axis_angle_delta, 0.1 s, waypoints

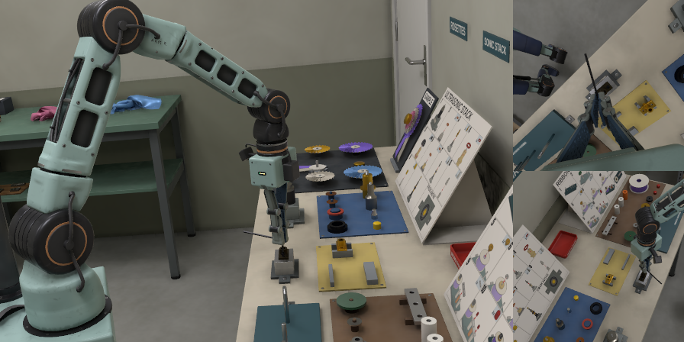R 466 160 88, -1 0 -100, 73 68 -1, 3. Base. Camera 131 -1048 646, 23 92 -31, 96 -27 -10

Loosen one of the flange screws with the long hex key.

position: 0.1 0.2 0.0; rotation: -0.01 -0.01 -1.00 40.3; gripper: 0.0
base: 0.0 0.0 0.0
